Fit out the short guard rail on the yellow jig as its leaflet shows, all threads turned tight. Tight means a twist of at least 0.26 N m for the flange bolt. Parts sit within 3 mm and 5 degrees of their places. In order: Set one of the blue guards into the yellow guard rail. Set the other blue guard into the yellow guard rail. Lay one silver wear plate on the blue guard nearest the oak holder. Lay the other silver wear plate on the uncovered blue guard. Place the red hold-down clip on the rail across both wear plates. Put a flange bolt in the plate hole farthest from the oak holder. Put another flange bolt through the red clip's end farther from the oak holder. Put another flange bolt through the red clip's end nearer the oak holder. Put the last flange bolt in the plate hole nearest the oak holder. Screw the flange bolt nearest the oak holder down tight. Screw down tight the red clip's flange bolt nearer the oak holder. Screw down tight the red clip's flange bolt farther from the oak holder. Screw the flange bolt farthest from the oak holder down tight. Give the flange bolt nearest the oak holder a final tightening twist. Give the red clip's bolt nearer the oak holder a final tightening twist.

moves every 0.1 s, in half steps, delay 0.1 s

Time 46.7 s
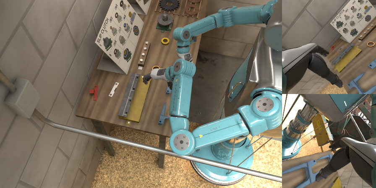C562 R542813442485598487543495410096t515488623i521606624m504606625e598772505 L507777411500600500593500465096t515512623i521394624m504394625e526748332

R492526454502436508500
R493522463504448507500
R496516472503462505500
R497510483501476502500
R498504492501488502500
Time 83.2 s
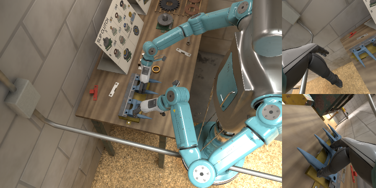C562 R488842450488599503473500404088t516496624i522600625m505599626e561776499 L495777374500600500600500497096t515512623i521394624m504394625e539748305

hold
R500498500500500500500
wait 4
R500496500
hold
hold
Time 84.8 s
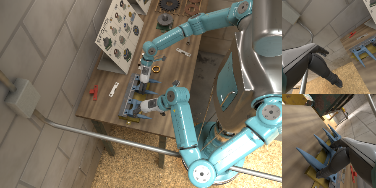C562 R488842450488599503473500404094t516493624i522602625m505601625e561776498 L496777374500600500600500497096t515512623i521394624m504394625e539748305

Rt500494499i500503500m500505500
Ri499504499m499504500
Ri499502500
Rt499499500
hold
hold
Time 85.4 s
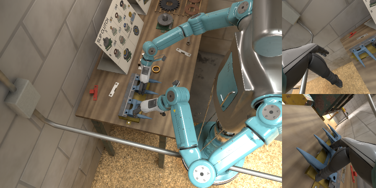C562 R488842450488599503473500404096t516487623i521605624m504606626e561776498 L496777374500600500600500497096t515512623i521394624m504394625e539748305

R500494500
R498478500i500502499
R496460503
R496446501i500502499
R498446500
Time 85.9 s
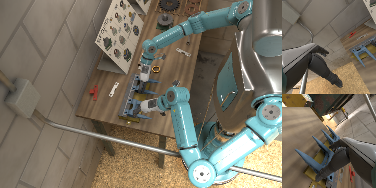C562 R488838450488599503473500404096t515487623i521603625m504606626e561775500 L496777374500600500600500496096t515512623i521394624m504394625e539748305

R500460500
R500476500
R500488500
R500496500500502500500
hold
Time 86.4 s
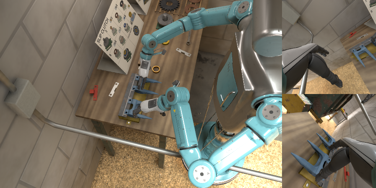C562 R488828450488599503473500404096t515487623i521601626m504606626e560772503 L496777374500600500600500497096t515512623i521394624m504394625e539748305

hold
R510494510t500504502i500498500m500496500
R522488522500500498500t500510502i500493500m500490500
R541484543499504496500t500512501i500492499m500489499
R558486560499506492500t500512501m500489500
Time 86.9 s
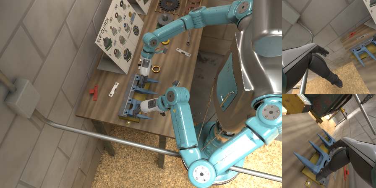C562 R490827453488599503473500404093t515491624i521597627m504602626e562771506 L495777374500600500600500496096t515512623i521394624m504394625e539748305

R575486575497506493500i500493499m500488500
R583482584497506493500t500506499i500489500m500488500
R586482588498506490500t500508499i500487500m500488500
R581482584498506490500t500509499i500488500m500488500
R568486571497504493500t500510500i500488500m500488500
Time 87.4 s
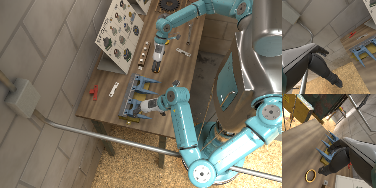C562 R510822472495600502467500406061t515507625i521582625m504583625e581764525 L496777374500600500600500496096t515512623i521394624m504394625e539748305

R553488555497504494500t500511500i500488500m500488500
R536492538499502494500t500511500i500489500m500489500
R523496524t500510500i500495500m500495500
Rt500510500i500497500m500496500
R503500504t500505499i500495499m500497499
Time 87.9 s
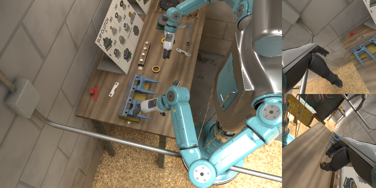C562 R524820486500600500464500407028t515522624i521565625m504566625e593752534 L496777374500600500600500497096t515512623i521394624m504394625e539748305

R500500500500502500500t500501500i500499500m500498500
Rt500501500
Rt501511497i500495498m500497499
Rt500502500i500501500m500501500 B500500499
Rt500504500i500498500m500499500 B499500489
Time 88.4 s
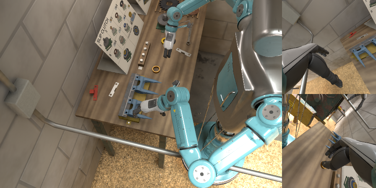C562 R524819486500600500463500407018t516529624i521562625m504563625e594751534 L496777374500600500600500497096t515512623i521394624m504394625e539748305

Rt500507498i500495499m500497499 B498499472
Rt500498501i500502501m500501501 B498498456
Ri500504501m500502501 B497498447
Rt499494502 B497498447
B498498456
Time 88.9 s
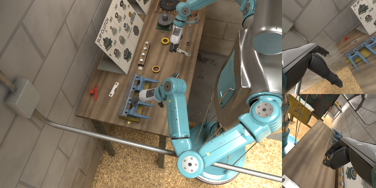C562 R536820496500600500452500412016t516532624i521562625m504563625e610751536 L494777389500600500599500484096t515512623i521394624m504394625e529748315

B499499472
hold
hold
hold
hold
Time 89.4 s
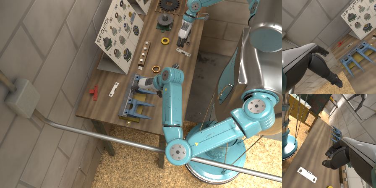C562 R545820503500600500445500417019t515530625i521564626m504564626e623751535 L494777400500600500597500475096t515512623i521394624m504394625e522748323

hold
R503516507
R507532517
R513552525
R514566533
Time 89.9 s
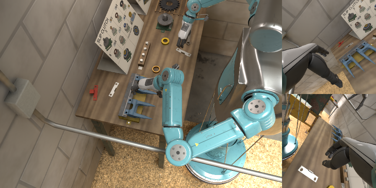C562 R546823505500600500445500417019t515530625i521564626m504564626e623753535 L494777400500600500597500476096t515512623i521394624m504394625e522748323

R513570531
R510564524
R505546513
R502528504
R500514500
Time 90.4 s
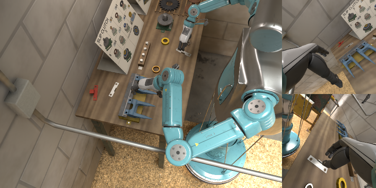C562 R549839511500600500445500417019t515530625i521564626m504564626e623760531 L494777400500600500597500476096t515512623i521394624m504394625e522748323

hold
hold
hold
hold
R497514499
R497530499
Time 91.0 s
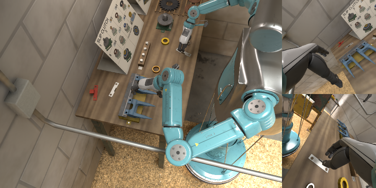C562 R549841511500600500445500417019t515530625i521564626m504564626e623761531 L494777400500600500597500476096t515512623i521394624m504394625e522748323

R499538498499500498500
R500538500
R500530500
R500518500
R500508500
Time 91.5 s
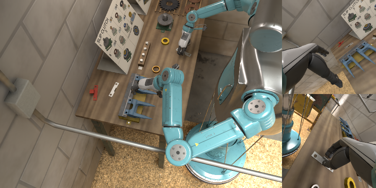C562 R548850511501600500445500417019t515530625i521564626m504564626e620767527 L494777400500600500597500476096t515512623i521394624m504394625e522748323

hold
hold
Rt500506500i500494500m500494500
hold
Rt500507500i500494500m500494500
Rt500507499i500494499m500494499
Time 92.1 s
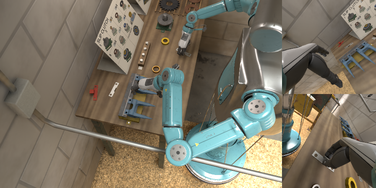C562 R548850511501600500445500417012t515532625i521560626m504559626e620767527 L494777400500600500597500476096t515512623i521394624m504394625e522748323

Rt500507499i500494499m500494499
Rt500506500i500494500m500494500
Rt500505500i500501500m500501500
Rt500503499i500499499m500499499
Rt500505497i500497498m500497498
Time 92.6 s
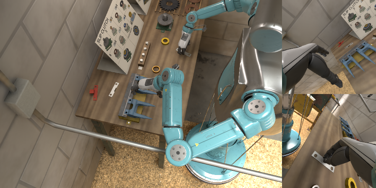C562 R548850511501600500445500417000t515539625i521554626m504554626e620768527 L494777399500600500597500476096t515512623i521394624m504394625e522748323

Rt501508497i499493498m500495498
Rt501509497i499492498m500494498
Rm500495498
R501492502
R501476502
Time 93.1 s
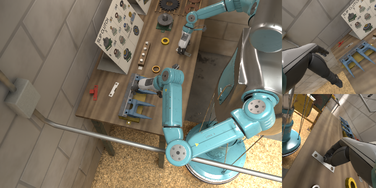C562 R548850511501600500445500417000t515540624i521553625m504553625e620768527 L494777400500600500597500476096t515512623i521394624m504394625e522748323

R497450497t501510496m500497498
R492428492498504501500
R478418483498510501500
R459420470500520500500
R436438451500530500500
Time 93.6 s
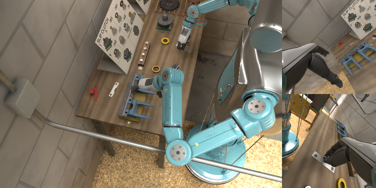C562 R546836509500600500442500419000t515540624i521553625m504553625e622760532 L494777400500600500597500476096t515512623i521394624m504394625e522748323

R416462435500538500500
R405482425498544501500
R402492422498548501500
R400498423500548500500
R399500421500548500500
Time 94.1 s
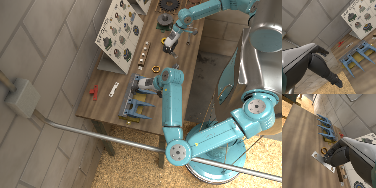C562 R524827493500600500417500444000t515540624i521553625m504553625e610767527 L494777400500600500597500476096t515512623i521394624m504394625e522748323

R399500421500550500500
R399502421500550500500
R399502421500548500500
R399502421500548500500
R403502424500548500500
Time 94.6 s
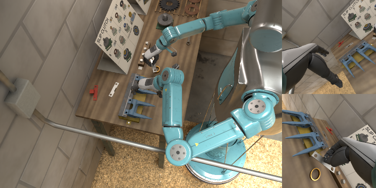C562 R496827472501600499401500485000t515540624i521553625m504553625e587780504 L494777400500600500597500476096t515512623i521394624m504394625e522748323

R405502425502546499500
R421512436502540499500
R446530453501528502500
R472542475501516502500
R490538491
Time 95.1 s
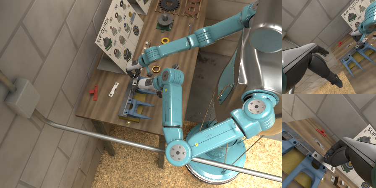C562 R473829455500600499403500523000t515540624i521553625m504553625e565777476 L493777399500600500597500476096t515512623i521394624m504394625e522748323

R500526500
hold
hold
hold
hold
R500500500
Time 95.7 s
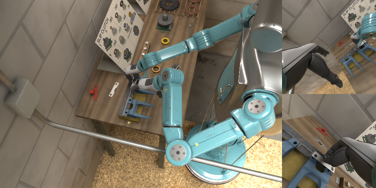C562 R472834454500600500403500525000t515540624i521553625m504553625e564776473 L494777400500600500597500476096t515512623i521394624m504394625e522748323

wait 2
R500508500500500506500t500509497i500493497m500498499
R502516499500500511500
R502516499499500509500
R502510499
R500506500
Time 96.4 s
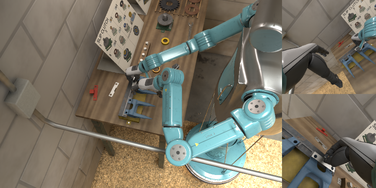C562 R472837454495600500403495525000t515539624i521552625m504553625e566778473 L494777400500600500597500476096t515512623i521394624m504394625e522748323

hold
hold
hold
hold
hold
hold
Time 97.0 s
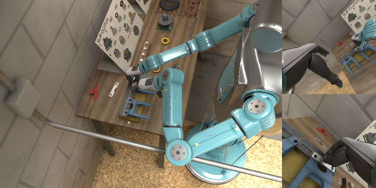C562 R472837454494600500403495525000t515539624i521552625m504554625e566779473 L494777400500600500597500476096t515512623i521394624m504394625e522748323

hold
R500496500500504500500
R500494500500508500500
R500498500500508500500
R500504500500506500500
hold
